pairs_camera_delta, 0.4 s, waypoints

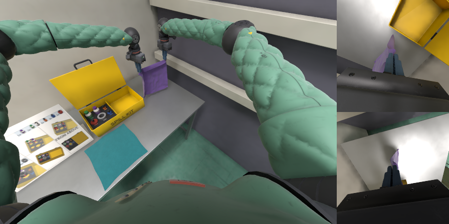R -29 -436 902, -1 61 79, 71 56 -43, 2. L -205 -295 793, 0 61 79, -88 -38 29, 2. Base. Head -5 52. Camera 752, 0 -61 -79

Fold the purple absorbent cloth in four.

R: position x=+1 y=+0 z=-1 rotation rx=+0.1 ry=+0.0 rz=+0.0 grip=+3 | L: position x=+1 y=+0 z=-1 rotation rx=+0.0 ry=+0.0 rz=+0.0 grip=+3 | base forward=+0 left=+0 turn_left=+0.0
